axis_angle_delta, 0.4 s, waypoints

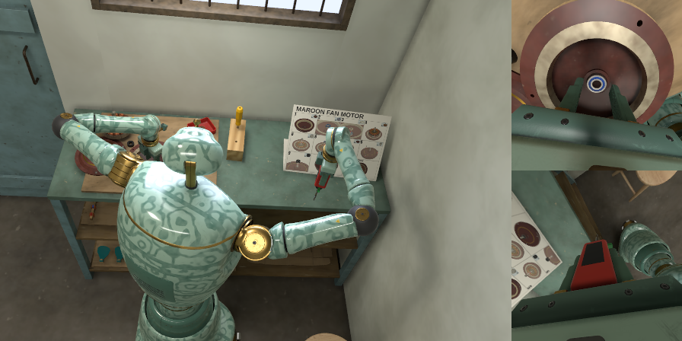R 479 -298 297, 1 0 -100, -96 -28 -1, 42. L 335 368 68, 0 0 -100, -26 -97 0, 45. Base. Camera -551 -440 1547, 58 23 -79, 49 -86 11

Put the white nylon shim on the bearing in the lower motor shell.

right position: 0.0 0.0 0.1; rotation: -0.64 0.74 -0.18 0.3; gripper: 3.2
left position: 7.1 0.2 4.0; rotation: -0.69 -0.48 0.54 0.1; gripper: 4.2
base: 0.0 0.0 0.0
